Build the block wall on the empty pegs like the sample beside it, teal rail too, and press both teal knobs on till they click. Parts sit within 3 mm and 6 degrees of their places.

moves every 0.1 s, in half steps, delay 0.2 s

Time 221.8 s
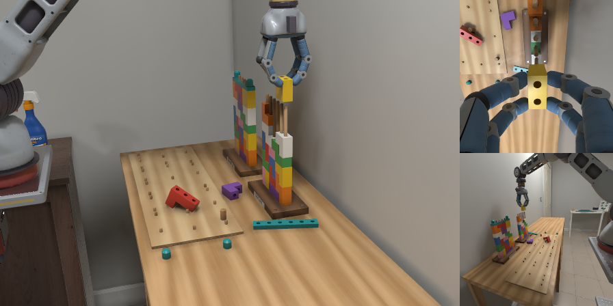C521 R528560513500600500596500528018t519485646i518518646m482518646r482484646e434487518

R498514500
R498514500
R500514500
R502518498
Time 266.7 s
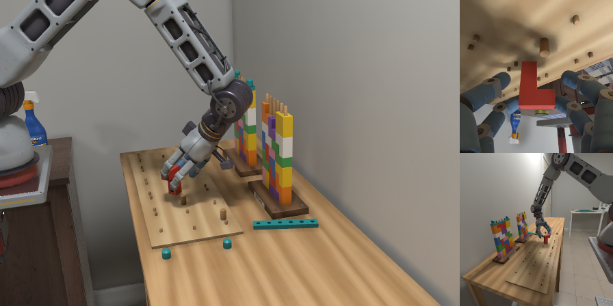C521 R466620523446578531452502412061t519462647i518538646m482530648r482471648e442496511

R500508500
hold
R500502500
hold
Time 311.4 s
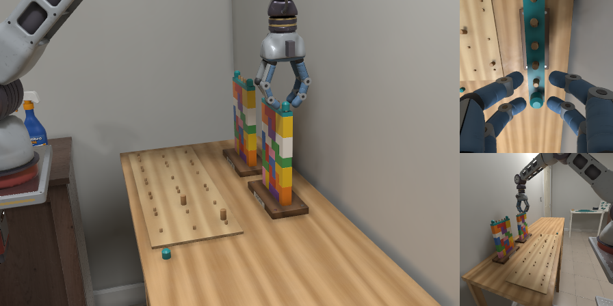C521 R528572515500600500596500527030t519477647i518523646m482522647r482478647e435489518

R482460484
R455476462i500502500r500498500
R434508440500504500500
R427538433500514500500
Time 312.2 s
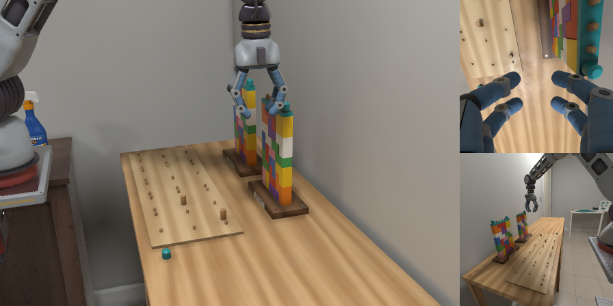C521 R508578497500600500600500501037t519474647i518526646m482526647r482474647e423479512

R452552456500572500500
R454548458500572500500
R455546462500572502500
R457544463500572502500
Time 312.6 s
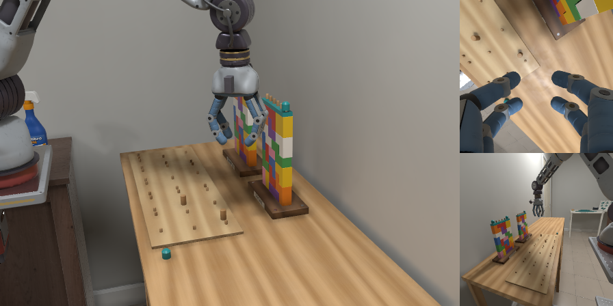C521 R499588489501600500588499453037t519474647i518527646m482526647r482474647e420477508

R459544463500572500500
R459544463500572500500
R457544461500572500500
R459544463500572502500
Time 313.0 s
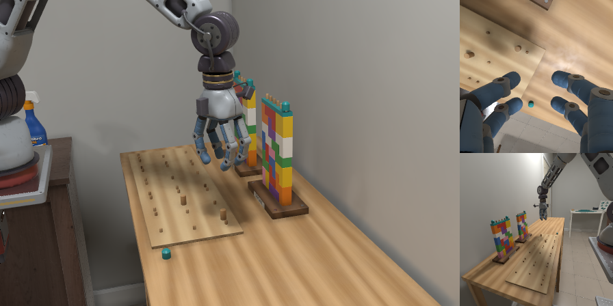C521 R491596482501600500560500420037t519474647i518527646m482526647r482474647e418477504

R457544461500572502500
R457546461500572500500
R454548460498572500500
R454550460498572500500
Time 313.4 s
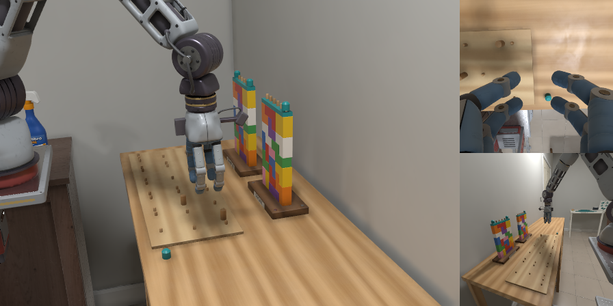C521 R482606473501600501508500400037t519474647i518527646m482526647r482474647e418478499

R450554456500572502500
R445556451500572500500
R450554454500562500500
R457544463500546500500
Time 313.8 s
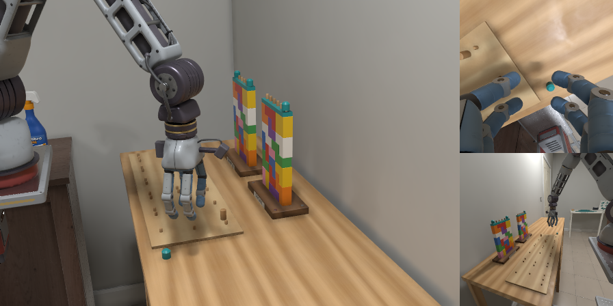C521 R473616466500600500465500406037t519474647i518527646m482526647r482474647e418480492

R473528475500528500500
R487512490498514500500
R498504498
hold
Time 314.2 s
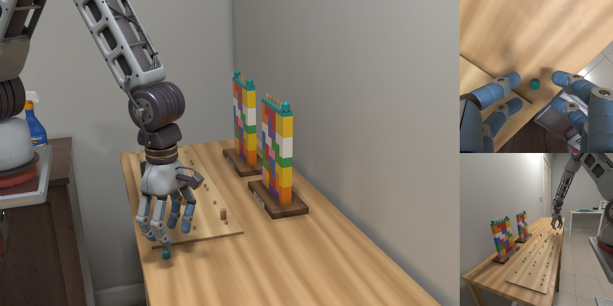C521 R467622460500600500444500417037t519474647i518527646m482526647r482474647e419482488

hold
R503516504t500503500i500497500m500497500r500503500
R505534505500498502500t500504499i500495499m500494499r500505499
R503552506t500502500i500499500m500499500r500501500
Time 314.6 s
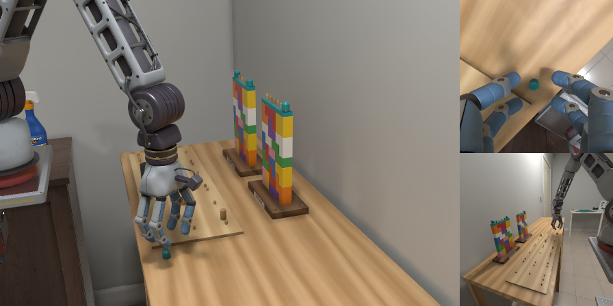C521 R467623460500600500444500417036t519474647i518526646m482526647r482474647e419483488

R500556502i500499500m500499500r500501500
R500546500m500501500
R500530500
R500516500
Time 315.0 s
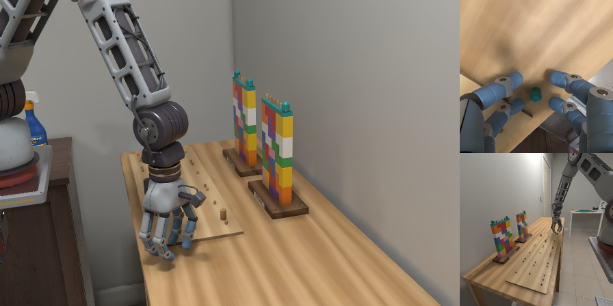C521 R467633461499600500445499417032t519476647i518524646m482523646r482476646e426489485

R500514500
hold
hold
R502500498500500500500
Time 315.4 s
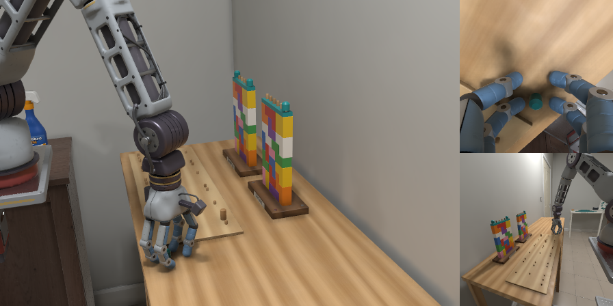C521 R467635461500600500445500417031t519476647i518523646m482524646r482477646e427490484

R502494498i500500501
R502494498
hold
hold
hold
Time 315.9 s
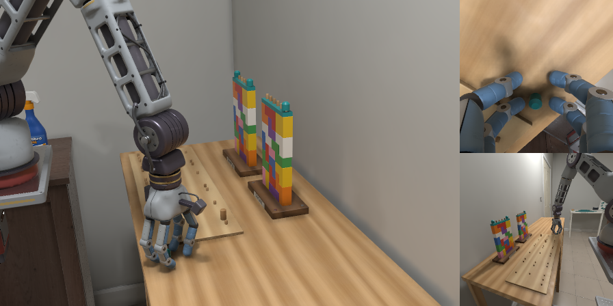C521 R467634461500600500445500417032t519476647i518524647m482524646r482477646e426490484

Rm500497501r500503501
hold
Rm500497501r500503501
Rm500497501r500503501
Rm500496500r500504500
Rm500496500r500505500
Rm500495499r500505499
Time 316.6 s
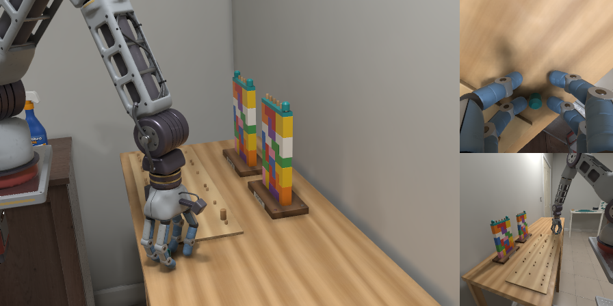C521 R467634461500600500445500417032t519476647i518524647m482519648r482481648e426490484

Rm500495500r500505499
Rm500495499r500505499
Rm500495499r500505499
Rm500494499r500506499
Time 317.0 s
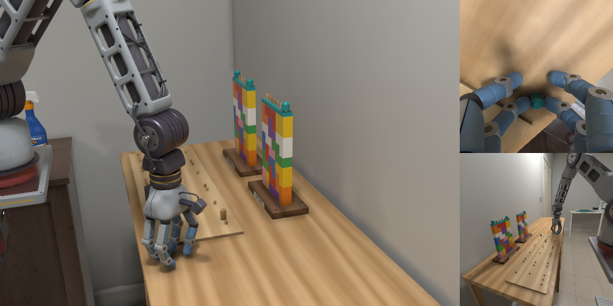C521 R467634461500600500445500417032t519476647i518524647m482516648r482485647e426490484

Rm500493498r500507498
hold
R502488502
R505468505
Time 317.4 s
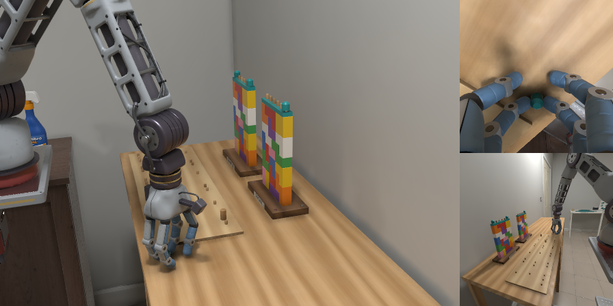C521 R467634461500600500445500417032t519476647i518524647m482515648r482485648e426489484

R513444521500490500500
R528428545500472500500
R539424564500454500500
R546430573500440500500
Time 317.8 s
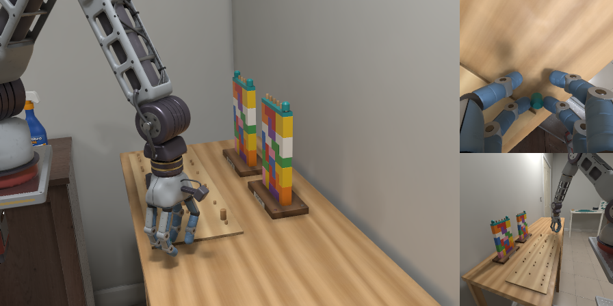C521 R470625465500600500451500413032t519476647i518524647m482515648r482485648e422484490

R544438571500432500500
R543444569500428500500
R539448564500428500500
R538452562500428500500
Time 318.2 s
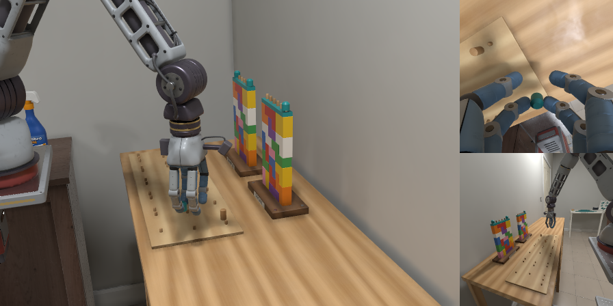C521 R479611479500600499494499400032t519476647i518524647m482515648r482485648e419478500

R536452558500430500500
R538452558500430500500
R536454556500428500500
R536454556500428500500
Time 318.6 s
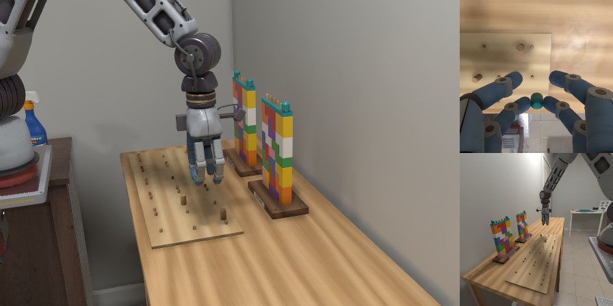C521 R486602491500600499542499409032t519476647i518524647m482515648r482485648e417476508

R534454556500428500500
R534454558500430500500
R536454558500430500500
R538452558500430500500
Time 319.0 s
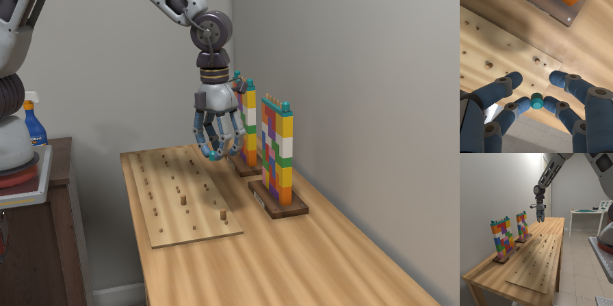C521 R493592502501600498580498440032t519476647i518524647m482515648r482485648e416474514

R538450562498428500500
R541446565498428500500
R543442569498430500500
R546440573500432500500
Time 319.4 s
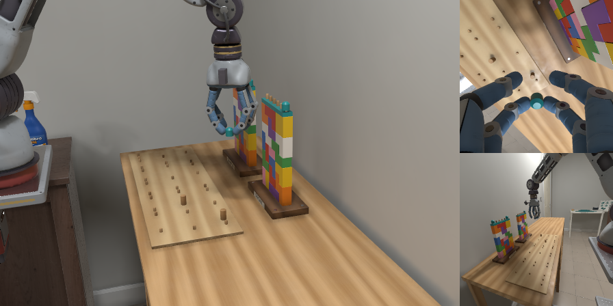C521 R501582515501600498599498486032t519476647i518524647m482515648r482485648e417474519

R549438578500442500500
R551436580500462500500
R551442582500480500500
R554454586
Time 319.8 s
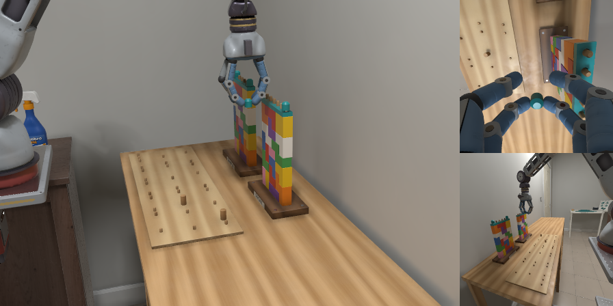C521 R510570530502600498597499525032t519476647i518524647m482515648r482485648e420476525

R544482571
R528518543
R510532515
hold
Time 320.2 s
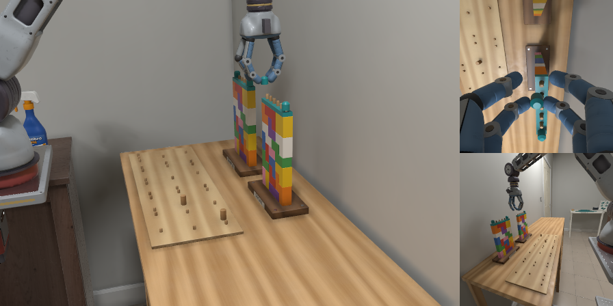C521 R519567544502600498596499528032t519476647i518524647m482515648r482485648e426482531

hold
hold
hold
R502504500
R504506499
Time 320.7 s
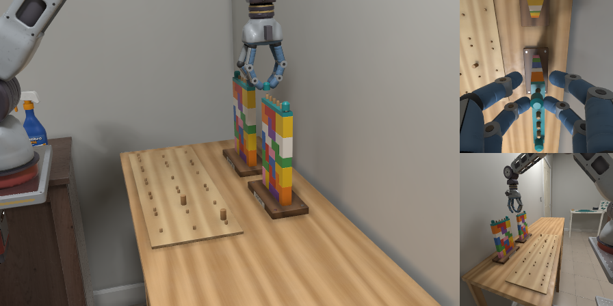C521 R519568544502600498596499528032t519476647i518524647m482515648r482485648e427482531

R504508499
R502508500
R500508500
R500508500
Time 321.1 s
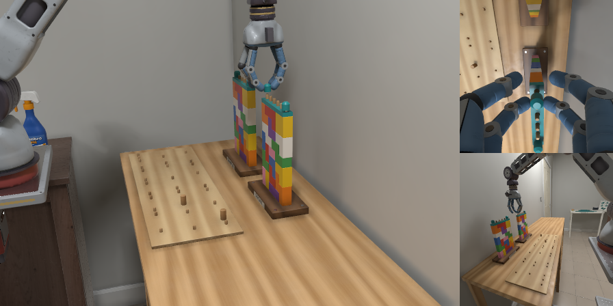C521 R520569544502600498596499528032t519476647i518524647m482515648r482485648e428483531

R500508500
R500510500
R500508500
R500506500
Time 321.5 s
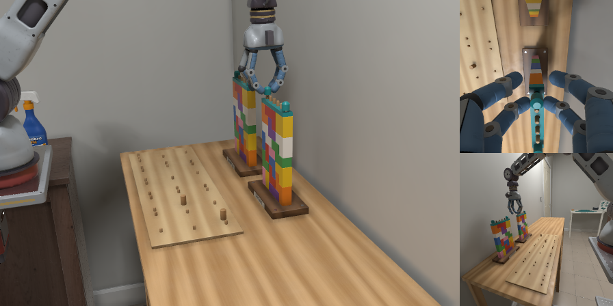C521 R519571544502600498596499528032t519476647i518524647m482515648r482485648e428483531

R500504500
hold
hold
hold
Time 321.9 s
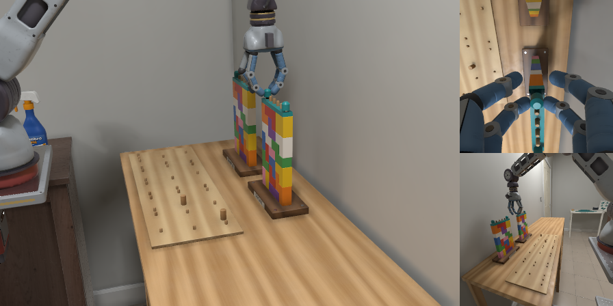C521 R519572544502600498596499528032t519476647i518524647m482515648r482485648e428483531

Rm500503499r500497499
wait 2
Rm500505500r500495500
hold
Rm500504500r500496500
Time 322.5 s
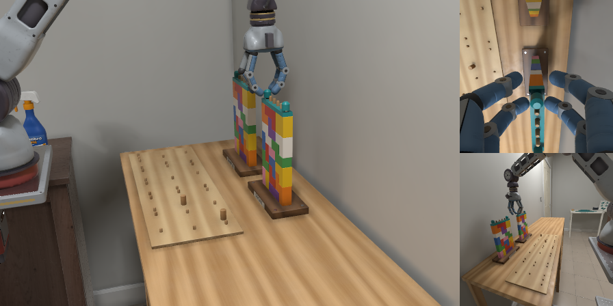C521 R519572544502600498596499528032t519476647i518524647m482520647r482481647e428483531

hold
Rr500498500
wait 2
R500488500502500502500t500504500i500495500m500495500r500505500
R500476498504500503500t500506500i500494500m500494500r500506500
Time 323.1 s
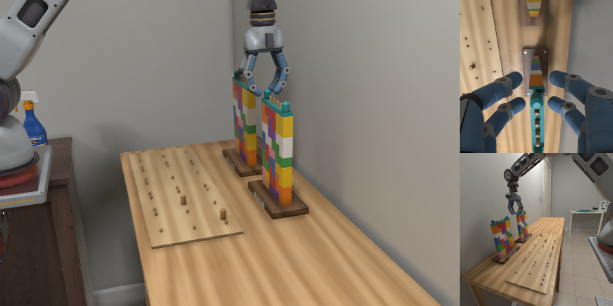C521 R519572544502600498596499528031t519476647i518523647m482522647r482477647e428483531

R502472498t500506500i500494500m500494500r500506500
R502478500t500506500i500494500m500494500r500506500
R500488500500500502500t500506500i500494500m500494500r500506500
Rt500506500i500494500m500494500r500506500
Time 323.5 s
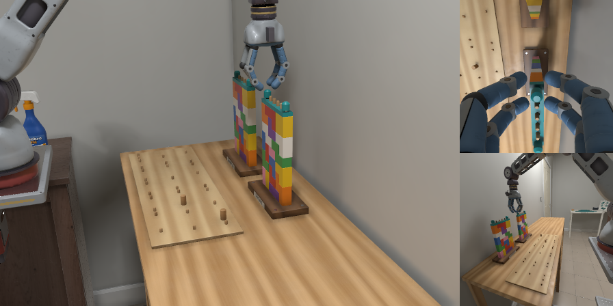C521 R520568544500600500596500528018t519483647i518517647m482516647r482484647e428483531

R500506500t500506499i500493499m500494499r500506499
R500512500t500506499i500493499m500494499r500506499
R500516500t500505500i500494500m500494500r500506500
R500518500t500504500i500495500m500495500r500505500
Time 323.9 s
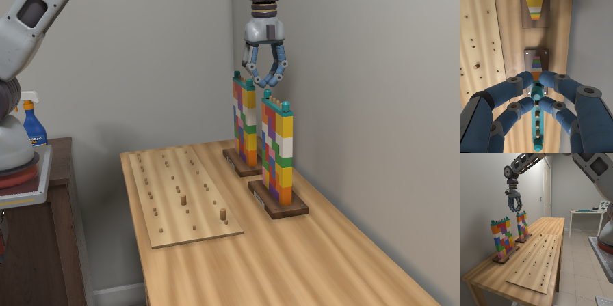C521 R520568544500600500596500528002t519491646i518509647m482509647r482491647e429483531

R500518500t499500500i500498499m500498499r500502499
R500524500t500505497i500491495m500490495r500510495
R500526500t500502498i500495497m500493497r500507497
R500530500
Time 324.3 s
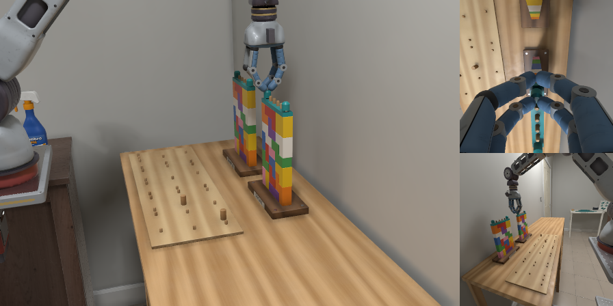C521 R520570544501600499596500528000t518493646i518506646m482509647r482491647e429484531

R500530500t500502499
hold
hold
R500518500
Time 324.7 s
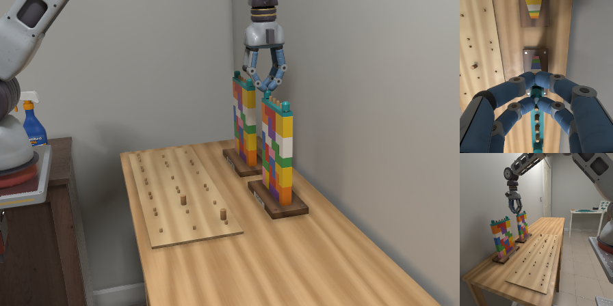C521 R520570544501600499596499527000t518493646i518505646m482508646r482490646e429484531

R500504500
R500492498
R498484498
R498484500m500495498
hold
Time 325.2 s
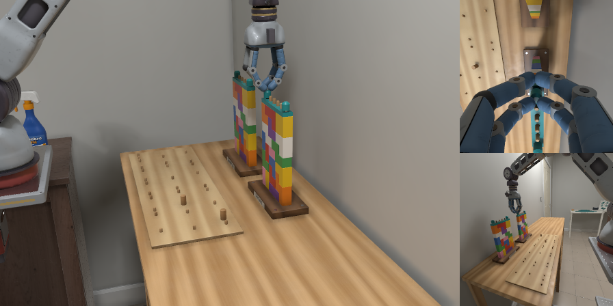C521 R520569544500600499596500528000t518493646i518505646m482506646r482493647e429483531

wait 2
Rt500501499i500498499m500498498r500503498
Rt500494500i500506500m500505499r500495499
Rt500487501i500514501m500514501r500487501
Rt500486501i500516501m500516501r500484501
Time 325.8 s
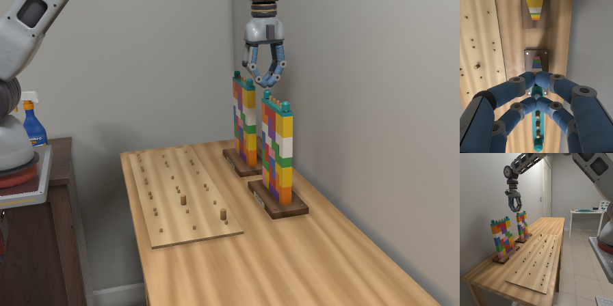C521 R519567544500600500596500528000t518492646i518506646m482507646r482493646e428483531

hold
Rr500494500
Ri500503500
hold
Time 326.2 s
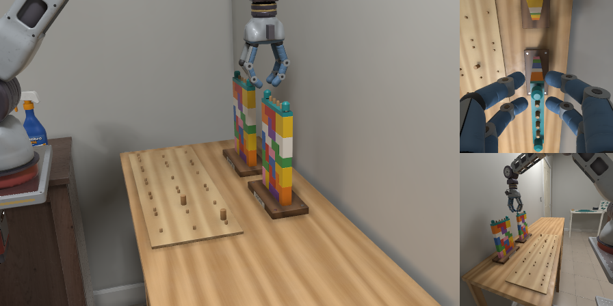C521 R519567544500600500596500528028t518478647i518521647m482522647r482478647e428483531

R500506500
R500518500
R502526500
R502528500
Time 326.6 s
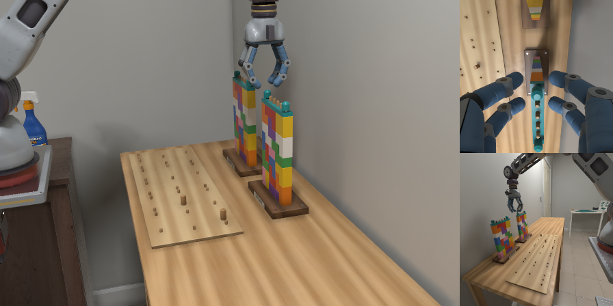C521 R519569544500600500596500528030t518477647i518523647m482523647r482477647e429483531

R500522500
hold
hold
hold
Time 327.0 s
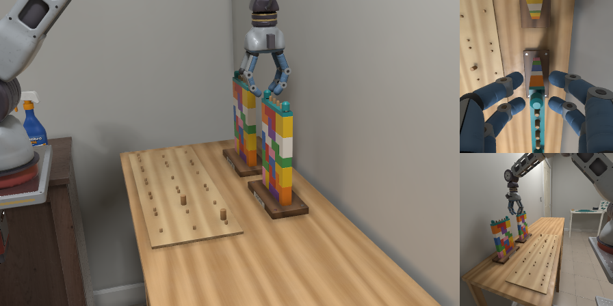C521 R519573544500600500596500528030t518477647i518523647m482523647r482477647e430484531

Rm500498501r500502501
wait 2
Rm500497500r500503500
Rm500497500r500503500
Rm500497500r500503500
Rm500497500r500504500
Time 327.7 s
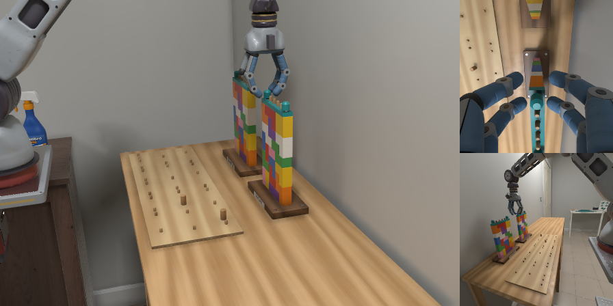C521 R520573544500600500596500528030t518477647i518523647m482520647r482480648e430484531

Rm500497500r500504499
Rm500496499r500504499
Rm500496499r500504499
Rm500496499r500504499
Rr500504499
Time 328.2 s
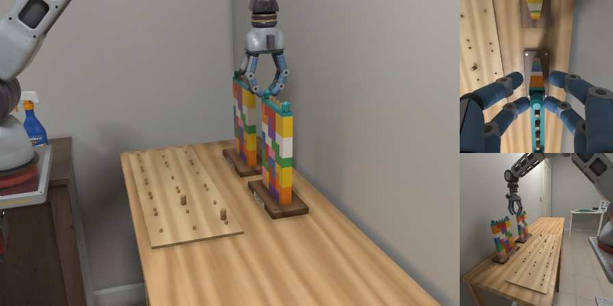C521 R519573544500600500596500528030t518477647i518523647m482516647r482485647e430484531

Rm500496499r500505498
R500498500
R500496500m500495499
R500494500
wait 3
Rm500502500r500498500
